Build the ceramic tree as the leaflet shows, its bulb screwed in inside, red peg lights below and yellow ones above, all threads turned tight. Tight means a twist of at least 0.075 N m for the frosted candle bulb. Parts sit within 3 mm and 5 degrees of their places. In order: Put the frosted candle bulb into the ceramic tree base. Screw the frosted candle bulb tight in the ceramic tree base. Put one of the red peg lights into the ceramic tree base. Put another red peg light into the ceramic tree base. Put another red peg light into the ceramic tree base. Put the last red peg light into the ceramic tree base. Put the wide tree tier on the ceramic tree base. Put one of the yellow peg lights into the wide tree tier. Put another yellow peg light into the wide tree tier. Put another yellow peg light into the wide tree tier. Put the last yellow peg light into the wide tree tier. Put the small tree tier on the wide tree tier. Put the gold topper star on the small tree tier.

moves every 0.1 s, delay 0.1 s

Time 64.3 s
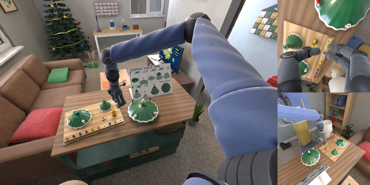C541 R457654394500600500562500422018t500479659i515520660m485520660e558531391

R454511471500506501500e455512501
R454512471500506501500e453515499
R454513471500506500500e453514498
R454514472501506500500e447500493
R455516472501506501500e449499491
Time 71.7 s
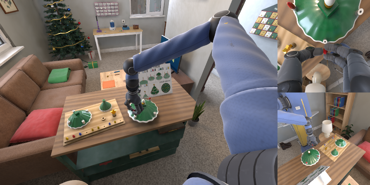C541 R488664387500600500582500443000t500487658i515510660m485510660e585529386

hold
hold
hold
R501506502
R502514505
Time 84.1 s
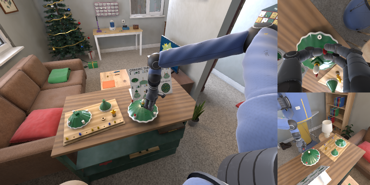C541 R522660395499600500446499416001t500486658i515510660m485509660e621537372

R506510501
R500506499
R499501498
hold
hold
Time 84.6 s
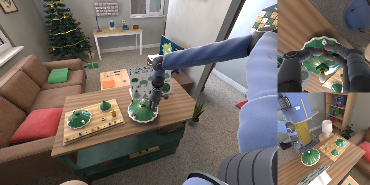C541 R527664396500600500443500418001t500486658i515510660m485509660e624540371

hold
hold
R499498499
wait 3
R501506498
R504513498
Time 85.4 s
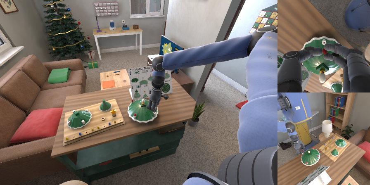C541 R527664396500600500443500418001t500486658i515510660m485509660e624540371

R504516498
R502515498e499507501
R501511498500500500500
R500507498
R499504498
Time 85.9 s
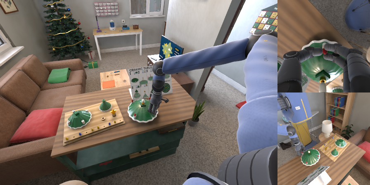C541 R528672396500600500443500418001t500486658i515510660m485509660e624543371

R499503499
R500502499
hold
hold
hold
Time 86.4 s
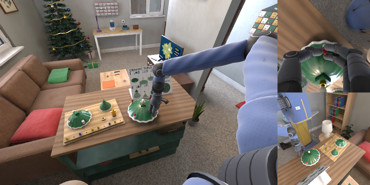C541 R528674396500600500443500418001t500486658i515510660m485509660e624544371

R499499499
R499501499
R499503498
R499503498
hold
R500499499
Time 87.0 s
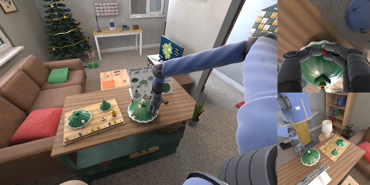C541 R528676396500600500443500418001t500486658i515510660m485509660e623545372

Rt500501499i500500499m500501499
Rt500496500i500506500m500506500
Rt500493501i500509500m500510500
Rt500493501i500509501m500509501
hold
hold
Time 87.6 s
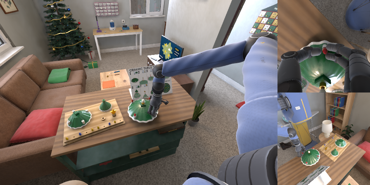C541 R528676396500600500443500418014t500480659i515517660m485517660e623545372

Ri500501500
hold
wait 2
R499492499
R499484499t500497500i500504500m500504500
R498474499t500488500i500512500m500512500
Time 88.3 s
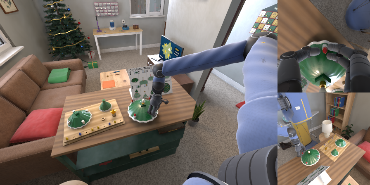C541 R528674396500600500443500418019t500478659i515520660m485520660e624545371

R495469498t500487501i500513500m500513500e500486498
R484465498e492482503
R471465498i500505500e479482510
R460469499500501499500t500498500e468485516
R452475499t500499499e461486519
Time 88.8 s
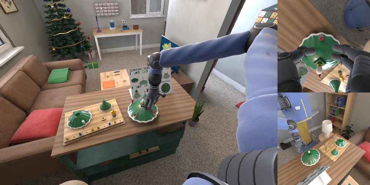C541 R519658396500600500443500418045t500465660i515533660m485533660e620537373

R449482498499501500500t500500499e457489519
R447485498500501500500e455491519
R447488497500502500500e453494518
R447490497e449486515
R447493497e446478511
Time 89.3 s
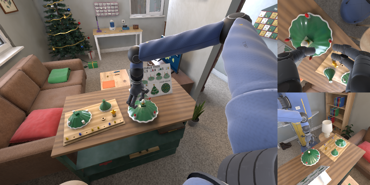C541 R492650395500600500440500420046t500465659i515533660m485533660e596530383

R446494498500501501500e448487510
R446496498e450496509
R446497498501501501500
R446498497501501500500
R446499497
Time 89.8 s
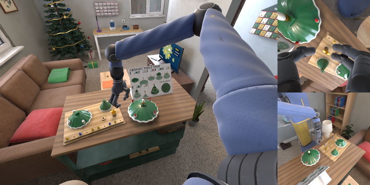C541 R463648394500600500439500421046t500465659i515533660m485533660e567523388

R446500497500501501500e450505503
R445501497
R446501497501501501500
R446503498
R447504498501501500500e448507495
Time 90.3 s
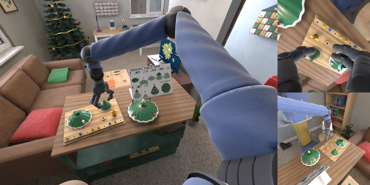C541 R435649393500600499438500422046t500465659i515533660m485533660e539525389

R446505497501502500500e447508493
R446505497e448510491
R447506498501501501500e451513490
R447508498e451515488
R447510498501501501500e449516485
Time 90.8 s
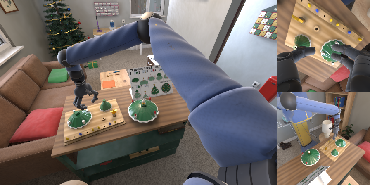C541 R406653393501600499436500423046t500465659i515533660m485533660e511530385

R448512497e447518482
R451514498501501501500e451518481
R461516498e461520484
R471517499
R485517499
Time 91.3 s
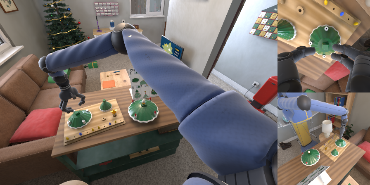C541 R382661392500600499435500424046t500465659i515533660m485533660e485538376

R495515499
R500508499
hold
hold
hold
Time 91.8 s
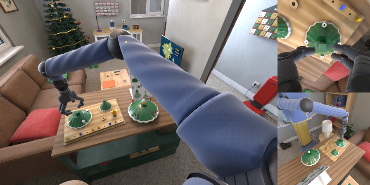C541 R379666392500600500435500424046t500465659i515533660m485533660e481543374

R500499499
hold
R501499499
R501499499
hold
R500499499
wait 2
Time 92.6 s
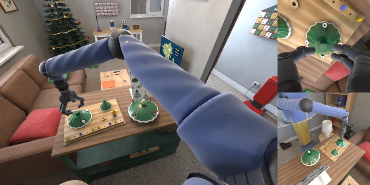C541 R379666392500600500435500424046t500465659i515533660m485533660e482543375

R499507499
R498515499500501500500
R498519499
R499517500
R500515499
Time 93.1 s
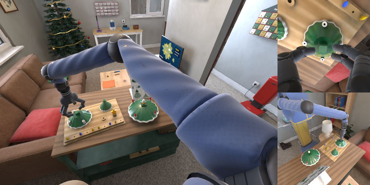C541 R379673393500600500434500425046t500465659i515533660m485533660e480547374

R500512499
R500508499
R500506499
hold
hold
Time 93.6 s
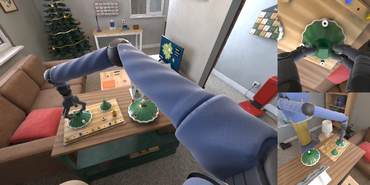C541 R379678393500600500434500425045t500465659i515533660m485533660e479552374

Rt500503500i500496500m500496500
Rt500504500i500495500m500495500
Rt500503500i500495500m500495500
Rt500506500i500495500m500495500
Ri500495500m500495500
Ri500495500m500495500
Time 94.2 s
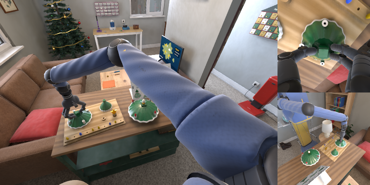C541 R379679393500600500434500425036t500469659i515528660m485528660e479552374

Rt500503500i500495500m500495500
Rt500503500i500495500m500495500
Rt500503500i500495500m500495500
Rt500499500i500499500m500499500
Rt500505497i500495498m500495498
R500500499t500512493i500490495m500490495
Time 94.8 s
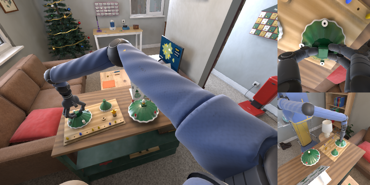C541 R379678393500600500434500425025t500473659i515522660m485521660e479552374

Rt500518490i500486492m500486492
Ri500487493m500487493
R500498499t500517491i500485493m500485493
R500494499t500517492m500485494
R500491499
R500487499e496492497
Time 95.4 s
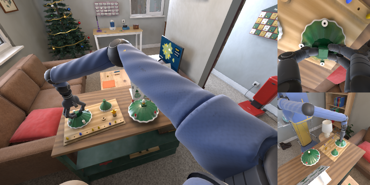C541 R379678393500600500434500425021t500476657i515520659m485520659e480552374

R500486498
R499488499
hold
hold
hold
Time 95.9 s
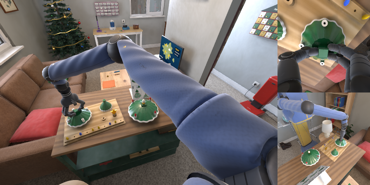C541 R379674393500600500434500425021t500476658i515520660m485520660e480548374

R504488499
R509478500500501500500
R520471502500503500500
R530470504500505499500
R538469506500506500500
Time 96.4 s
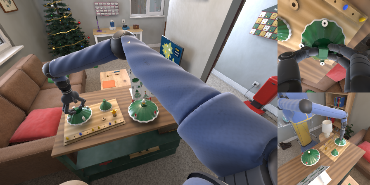C541 R383667393499600500433500426021t500476658i515520660m485520660e486543377

R543471506500507500500
R547474507499507499500e544484515
R547476507499507499500e544486513
R548477507499507499500e544485511
R548479507499507499500e543478507
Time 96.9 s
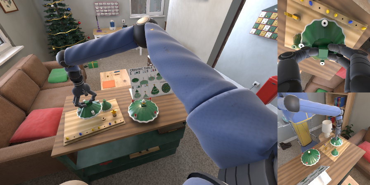C541 R406653397499600501424500435021t500476658i515520660m485520660e510533385

R548480507500508499500e542474504
R548480507500508499500e543479503
R548481507499507500500e546488504
R549482507499507500500e547492503
R550483508499508499500e545492501
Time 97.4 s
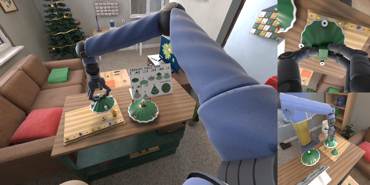C541 R432644402499600501416499446021t500476658i515520660m485520660e535522388

R549484507500508499500m500485492e545493499
R548484507500508499500e547495498
R549485507499507499500e546497497
R550485508499507500500e547497495
R549486507500508500500e546497493
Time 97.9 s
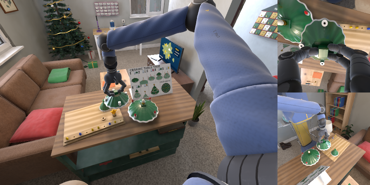C541 R459636407499600500409499459021t500476658i515520660m485520660e562518387

R550487507500508499500e543489489
R550488508500508499500e540482486
R549489507500508499500e541489486
R550491507500508499500e543499487
R546494507499507500500e541504488
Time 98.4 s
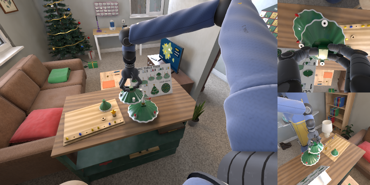C541 R486631411499600501404499473021t500476658i515520660m485520660e586512381

R539497506499506500500e533505490
R528502503500504499500
R516505501
R506503500500501499500
R501499499
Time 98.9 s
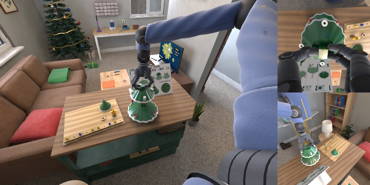C541 R504632415498600500402499482021t500476658i515520660m485520660e602514376

hold
hold
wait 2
R499497498
hold
hold
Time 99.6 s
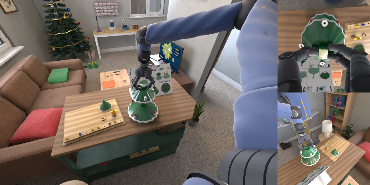C541 R505632415499600500402499482021t500476658i515520660m485520660e602515376

hold
R500504493
R500512488
R501516487
R500515490
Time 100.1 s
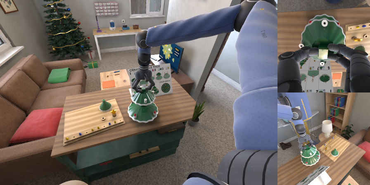C541 R505635413499600500402499483021t500476658i515520660m485520660e603516376

R500516493501501500500t500516492m500484491e500510503
R499516497e499509503
R499515498500500501500e499510503
R500515498e500511503
R500512499
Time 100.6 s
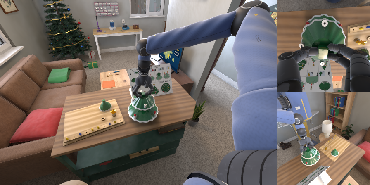C541 R505646410499600500401499483021t500476658i515520660m485520660e603521378

R500509499
R499505499
R499504498
R499503498
R500503498
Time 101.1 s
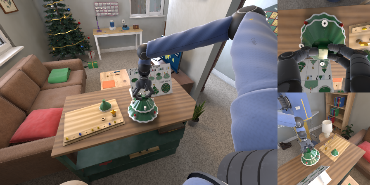C541 R505652410498600500401498483021t500476658i515520660m485520660e602525379

R500503498
R499503499
R499501499
hold
hold
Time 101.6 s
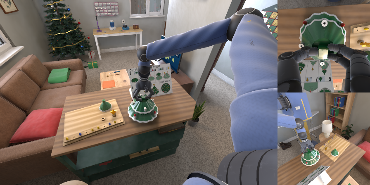C541 R505655410498600500401499483021t500476658i515520660m485520660e602526380

R500499498t500508497i500492497m500492496
Rt500500501i500499500m500499500
Rt500498500i500501500m500501500
Rt500497500i500503500m500502500
Rt500497499i500504499m500503499
Rt500493500i500509500m500509500
Rt500492501i500510500m500510500
Rt500492501
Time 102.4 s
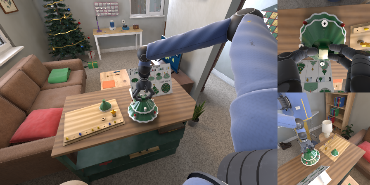C541 R505655410498600500401498483033t500470658i515526660m485526660e602526380

R499499499m500505500
R499499499t500499502i500498499m500498499
Rt500507500i500491498m500492498
Rt500515497i500486496m500486496
Rt500516494i500487495m500487495
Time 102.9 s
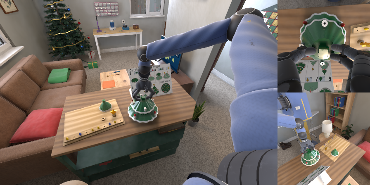C541 R505655410498600500401499483037t500468658i515527659m485527659e602526380

Rt500497501i500506502m500506502
Rt500492502i500510503
Rt500491503i500512504m500512504
Rt500493502i500505502m500505502
Ri500501500m500501500
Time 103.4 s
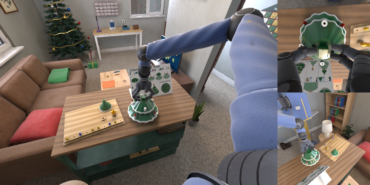C541 R505655410498600500401498483040t500468658i515531660m485531660e602526380

Ri500499500
hold
Rm500499500
Rt500499501
Rt500500501
hold
Rt500501501
hold
Rt500501501
R499496499
R499490499
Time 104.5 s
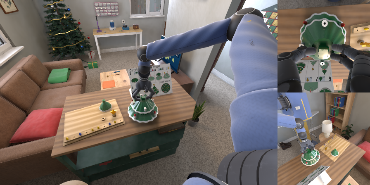C541 R505654410499600501401499483041t500467659i515531660m485531660e602526380

R499481498t500509499i500492500m500492500e501491497
R498473497500499500500t500503499i500498500m500499500
R494474496500494500500t500508496i500494498m500494498
R489481494500487499500t500502500i500495500m500495500
R483489491500480499500m500495500
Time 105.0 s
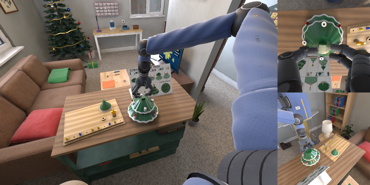C541 R504645410498600501402498479032t500472658i515527660m485527660e603521378

R477495488500474500500t500501501i500496501m500496501e481492505
R474501485500470500500t500503500i500496500m500497500e477493506
R473504484501467500500t500504500e474496507
R472507484501466500500t500504500m500498500e473499508
R472509485500467500500t500505497i500495498m500495498e474499508
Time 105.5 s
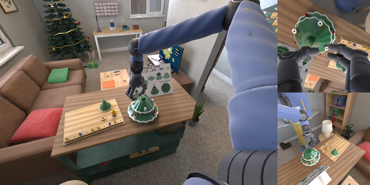C541 R493644403499600501424500435021t500476659i515520660m485521660e591516381

R472511484500467500500t500501500i500500501m500499500
R472512484500467500500t500503498i500497499m500497499
R472514484500466500500t500499501i500502501m500502501
R473515485500467500500t500499501e469503507
R472516484500467500500e468502506
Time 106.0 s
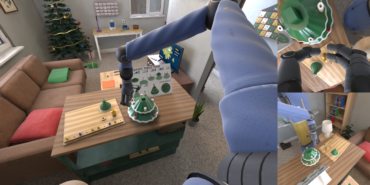C541 R478651396500600500477500403015t500480657i515517659m485518659e575516385

R471517484500466501500e467503505
R472519484500467501500
R472520484500467500500
R472522484500467500500
R472525485500466501500
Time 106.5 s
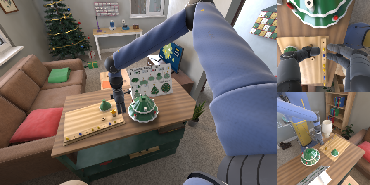C541 R463661388500600500538500408018t500479658i515519660m485520660e555517388

R474528485500469501500
R478529487501473501500e476530506
R485528490501481501500e487533507
R494522495500492500500
R498513498500498500500
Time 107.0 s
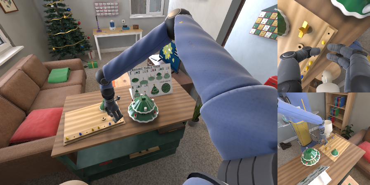C541 R451677381500600500580500440018t500479658i515519660m485520660e540529390

R499505499
hold
hold
hold
R501508502
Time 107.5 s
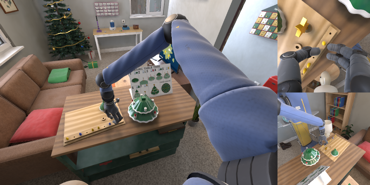C541 R450681381500600500581499441018t500479658i515519660m485520660e538532391

R502517506
R501520505
R500517502
R500513499
R500508498
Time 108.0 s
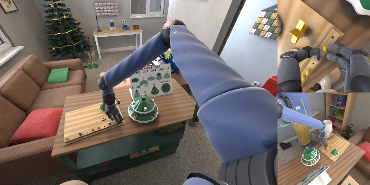C541 R451689383500600499581499441018t500479658i515519660m485520660e538538391

R500503499
hold
hold
Rt500505500i500496500m500496500
Ri500495500
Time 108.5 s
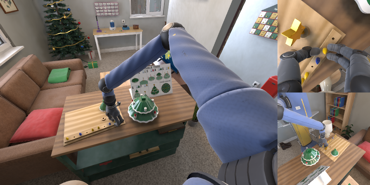C541 R451691383500600500581500441018t500479658i515519660m485520660e537540392

Rt500505500m500495500
Rt500504500i500495500m500495500
Rt500503500i500495500m500495500
Rt500503500i500495500m500495500
Rt500504500i500495500m500495500
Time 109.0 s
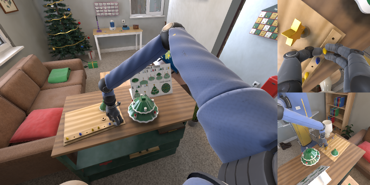C541 R451691383500600500581500441004t500486659i515512660m485513660e537540392

Rt500499500i500500499m500499500
Rt500501498i500499499m500499499
Rt500502497i500498498m500498498
Rt500503498i500498499
Rt500503499i500497499
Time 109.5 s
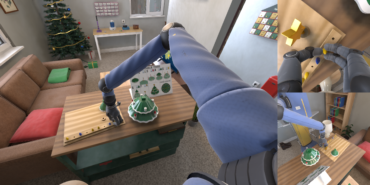C541 R451691383500600500581500441002t500486658i515510659m485511660e537540392

hold
R499495499
R499492499t500503499m500497499
R500488499e502492499
R500486498e503490499
